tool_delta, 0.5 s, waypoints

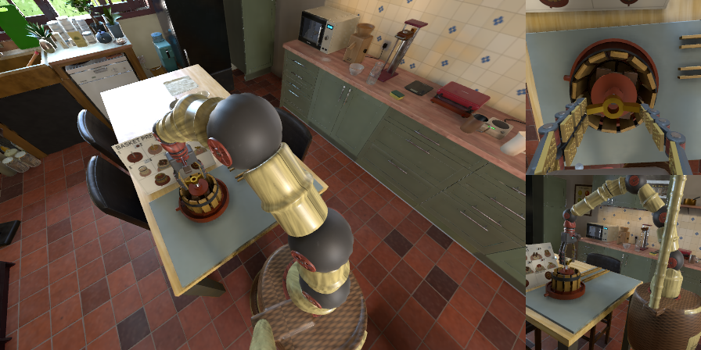R -300 673 438, -1 100 0, 83 1 56, 78. Base. Camera 911, 0 82 57, 100 0 0

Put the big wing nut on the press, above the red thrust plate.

R500500515499501500491 B500500500
